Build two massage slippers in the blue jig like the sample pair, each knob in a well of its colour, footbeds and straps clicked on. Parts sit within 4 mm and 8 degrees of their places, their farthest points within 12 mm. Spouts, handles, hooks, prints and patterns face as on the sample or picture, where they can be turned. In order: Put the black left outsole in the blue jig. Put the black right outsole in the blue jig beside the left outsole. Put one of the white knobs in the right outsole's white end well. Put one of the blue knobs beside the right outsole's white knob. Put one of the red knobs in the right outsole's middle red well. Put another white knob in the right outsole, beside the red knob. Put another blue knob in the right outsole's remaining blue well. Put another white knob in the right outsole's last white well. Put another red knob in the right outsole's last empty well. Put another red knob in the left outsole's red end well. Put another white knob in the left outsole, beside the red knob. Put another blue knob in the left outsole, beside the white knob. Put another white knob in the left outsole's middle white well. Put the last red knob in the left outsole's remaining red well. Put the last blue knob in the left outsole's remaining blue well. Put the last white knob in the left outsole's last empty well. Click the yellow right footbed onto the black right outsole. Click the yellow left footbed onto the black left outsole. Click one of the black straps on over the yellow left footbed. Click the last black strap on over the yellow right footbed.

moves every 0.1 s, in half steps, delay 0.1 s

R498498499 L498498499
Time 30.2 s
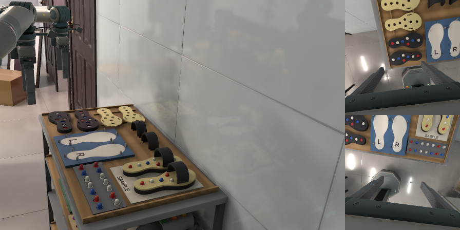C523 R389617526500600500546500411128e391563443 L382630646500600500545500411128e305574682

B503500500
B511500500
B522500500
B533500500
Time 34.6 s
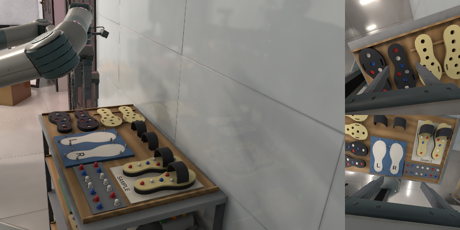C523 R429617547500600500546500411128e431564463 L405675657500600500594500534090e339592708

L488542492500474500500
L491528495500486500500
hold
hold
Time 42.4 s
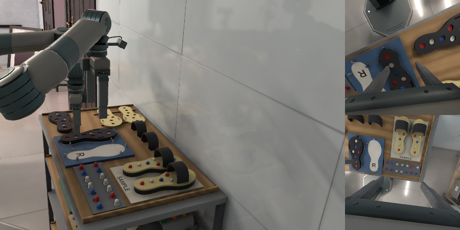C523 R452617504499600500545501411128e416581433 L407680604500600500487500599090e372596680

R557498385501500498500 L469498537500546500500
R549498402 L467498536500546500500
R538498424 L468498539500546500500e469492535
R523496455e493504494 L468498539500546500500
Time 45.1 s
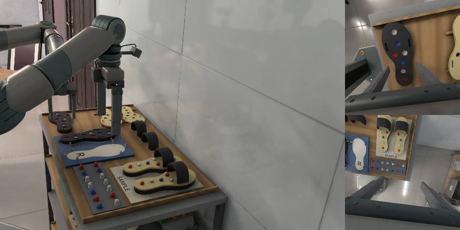C523 R462617483500600501545501411128e410586427 L383682633500600500591500541090e344594706

R496496501
hold
hold
L498518501
L498536499
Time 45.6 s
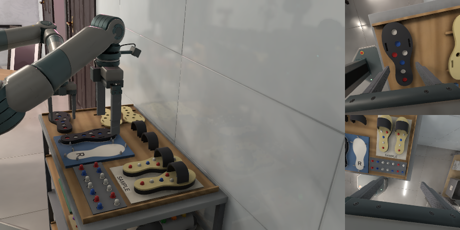C523 R462617483500600501545501411128e409586427 L383683633500600500591500541090e344595706

L498544499
L499536502
L498522501
hold
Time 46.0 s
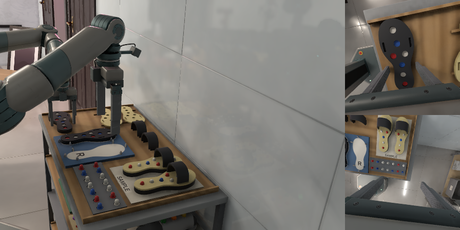C523 R462617483500600501545501411128e409586427 L383689633500600500591500541090e344599705

hold
hold
L498500501500500500460
L498500501500500500460
L498498501500500500460
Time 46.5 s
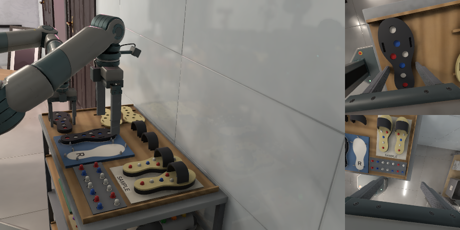C523 R462617483500600501545501411128e409586427 L383690633500600500591500541078e345600705

L498498501500500500490
L498494499500500500490
L501478498500504500490
L504462493500510500500
L515454475500522500500e526464482
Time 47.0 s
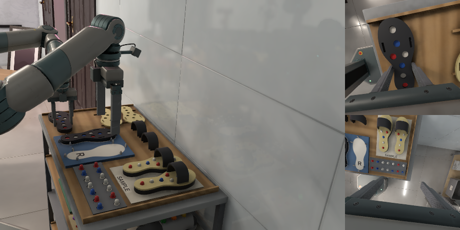C523 R462617483500600501545501411128e409586427 L384688633500600500592500540063e345598705

L527456458500532500500
L537466442500540500500
L541478435500544500500
L544488432501546498500
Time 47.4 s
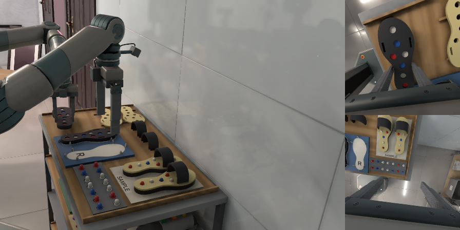C523 R462617483500600501545501411128e409586427 L389681625500600500598500522063e354593698

L542492431501546498500
L542494431501546498500e563494439
L544496432500544500500
L544496432500544500500
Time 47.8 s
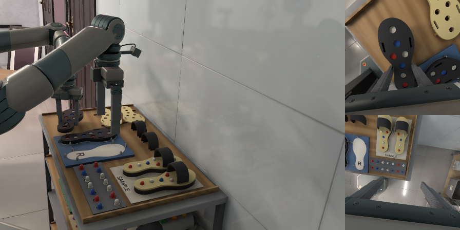C523 R462617483500600501545500411128e409586427 L397680613500600501600500493063e366592687

L544496432498544499500
L544494433498546499500
L544494433499546498500
L544494432501544498500
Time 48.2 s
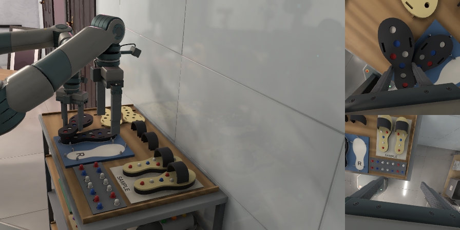C523 R462617483500600501545500411128e410586427 L405680601499600500594501466063e375593676

L542496431501544498500
L544496432500544500500
L544496432500544500500e539502428
L544494432499544498500
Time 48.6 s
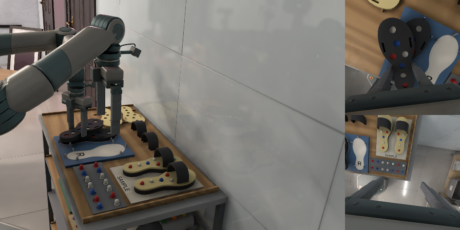C523 R462617483500600501545500411128e410586427 L413680589499600500581501442063e382594664

L544494432499546498500
L544496432499546498500
L544498432501544498500
L544500432501544498500
